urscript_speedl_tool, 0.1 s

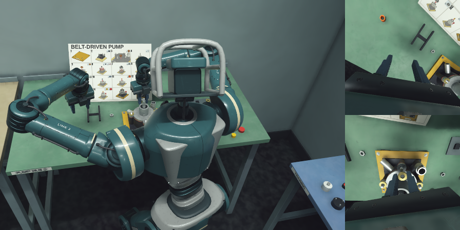R -75 968 1130, 0 100 0, 89 0 46, 23. L -342 920 1005, -14 97 22, 84 0 54, 54. Base. Camera 1082, 5 68 73, 100 -7 0

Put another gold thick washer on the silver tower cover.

speedl(in_tool([0.014, 0.005, 0.006, 0.00, 0.00, 0.00]), a=5) # right
rq_move(222) # right
speedl(in_tool([0.000, 0.000, 0.000, 0.00, 0.00, 0.00]), a=5) # left
rq_move(130) # left
set_base([0.000, 0.000, 0.00])
